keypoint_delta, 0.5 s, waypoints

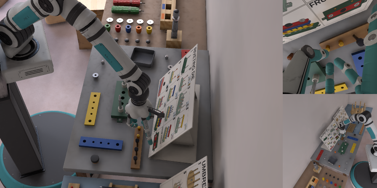R -15 1262 848, -1 100 1, -99 0 -11, 18, tips 0 -17 145, 106 -34 135, 10 14 145, -10 14 145, -111 -36 131. Base. Camera 1346, 0 79 62, 100 0 0

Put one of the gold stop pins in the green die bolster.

R496525468508499495497499502t500497501i506498494m501502500r498502500l499500499 B500500500
